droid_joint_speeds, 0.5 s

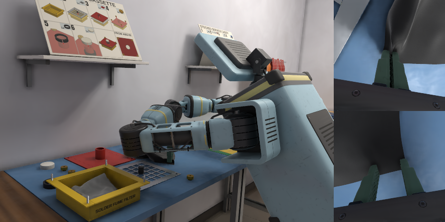R joints 124 10 -91 70 -90 89 -163, 597 -35 20, 0 -1 -100, 67 -74 1, 35. L joints 111 32 -76 112 82 -100 101, 468 117 20, 0 0 -100, 41 -91 0, 2. Torso joints 302. Base. Camera -293 997 410, 66 -74 -15, -74 -67 4

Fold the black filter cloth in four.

[-0.01, 0.00, 0.00, 0.00, -0.01, -0.01, 0.00, 0.68, 0.00, 0.00, 0.00, 0.00, 0.00, 0.00, 0.00, 1.00, 0.000, 0.000, 0.000, 0.000]
